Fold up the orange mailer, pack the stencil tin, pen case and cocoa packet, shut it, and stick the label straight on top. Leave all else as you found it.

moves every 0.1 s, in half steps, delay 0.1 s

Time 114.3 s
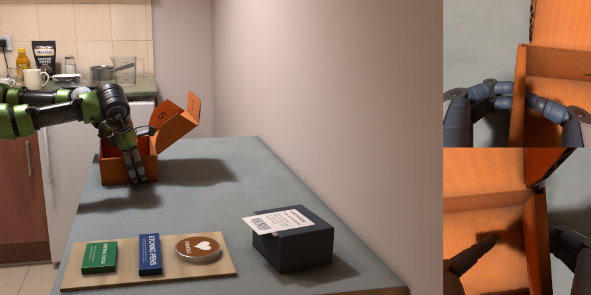C516 R443608561526597501522495403058t500461637i512537637m488537637e353556511 L434606612568571517525500403004t500510627i512489628m488489628e307553617

hold
hold
R499502502t500494502 L500522500
R500478503t500492503i500501501m500501501 L498510499
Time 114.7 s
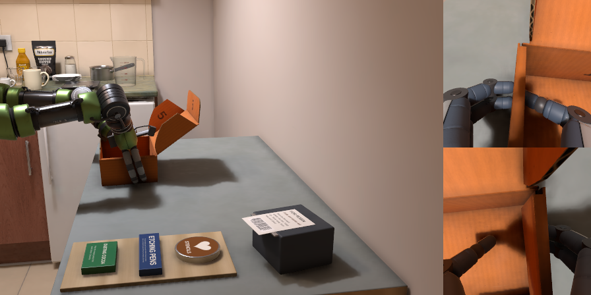C516 R443608561526597500522494403059t500461637i512537637m488537637e353556511 L434606612568572518525500403004t500510627i512489628m488489629e307554617

R499444504t500493503m500501502 L498508499
R500410503496502499500t500492506i500504506m500504506
R498400493500504503500t500498505i500504507m500504507 L500502500499502494500
R496408482505506506500t500502504i500504506m500504506 L503498500501500498500
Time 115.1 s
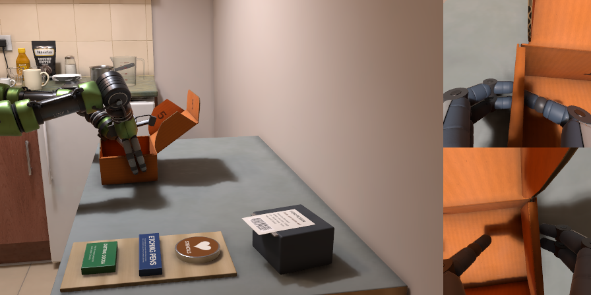C516 R443597561525597498522492403072t500452643i512541642m488541642e354556512 L434606612568571517524500403004t500510627i512489629m488489629e306553617

R494418474507508510500 L511498498500502500500
R495426466506510512500t500500502i500504503m500504503 L518496499501506498500
R497444433507518515500t500490501i500512502m500512502 L524496501500510497500t500493496i500505498
R500464396506524519500t500487501i500513501m500513501 L523498502500512497500t500495497i500504499m500504498
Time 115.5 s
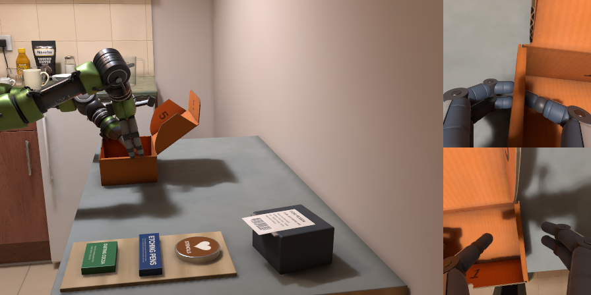C516 R442584555519598501516498401078t500452645i512547646m488547647e356555512 L436606612568572515522500402004t500511627i512489629m488489629e309554617

R505478368505528521500t500490500i500510500 L514498501
R515486357505528521500
R542494365503524517500 Lt500494497
R568504374499520512500 L500500500501500498500
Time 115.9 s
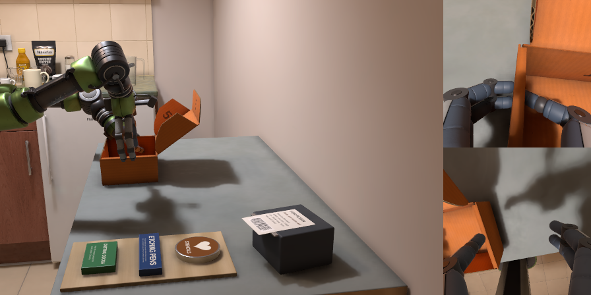C516 R445581533508600502500502400097t500442645i512556646m488556647e359555509 L438605612569571513518500402005t500511627i512489629m488489629e311554616

R587510381497516508500
R597510385498514506500
R598510386498514503500
R598510386498514503500
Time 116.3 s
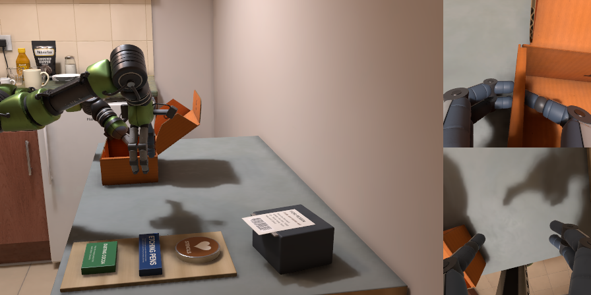C516 R460583514503600501491502400097t500442645i512556646m488556647e374552505 L438606612569571513518500402005t500511628i512489629m488489629e311554616

R598510386498514503500
R598508386498514503500
R598508386498514503500
R591508393499514502500
